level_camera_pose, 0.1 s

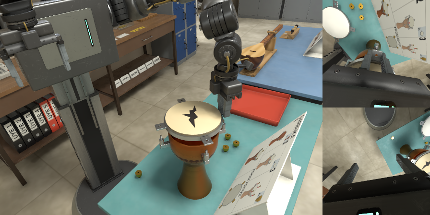R -329 235 540, 0 100 0, 80 0 60, 110. L 159 445 601, 1 100 0, 24 0 -97, 26. Base. Camera 780, -6 57 82, 100 10 0
R418559385500600500580500560110 L540611400501600500524500403026 B500500500

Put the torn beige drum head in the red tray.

L540611400500600500524500403000 B500500511
